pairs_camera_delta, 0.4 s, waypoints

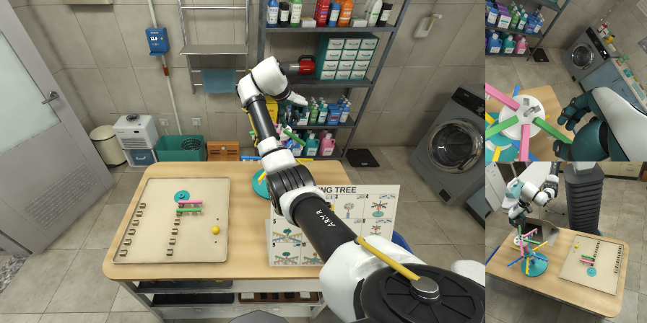R 161 -137 747, 7 75 66, 81 -43 40, 21, tips 15 29 124, 24 65 126, 6 64 125, -10 40 65, -22 39 60. Base. Head -30 42. Camera 790, 0 -74 -67

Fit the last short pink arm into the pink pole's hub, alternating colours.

position x=-81 y=+46 z=-13 rotation rx=-0.4 ry=-14.7 rz=-11.2 grip=+1 thumb thumb_x=+0 thumb_y=+0 thumb_z=+0 index index_x=+0 index_y=+0 index_z=+0 ring ring_x=+0 ring_y=+0 ring_z=+0 little little_x=+0 little_y=+0 little_z=+0
